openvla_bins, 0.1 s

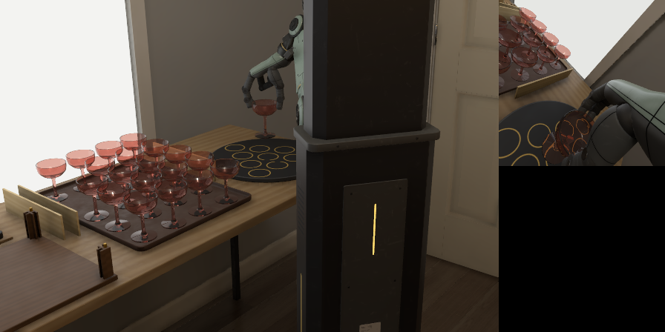R 47 -197 1997, 3 94 35, -91 -12 39, 76, tips 20 7 149, 31 102 150, 8 102 150, -14 51 68. Camera 1509, -3 -94 -35

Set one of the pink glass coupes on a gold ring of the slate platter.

144 128 138 129 132 130 135 128 128 128 128 128 128 128 128 128 128 128 128
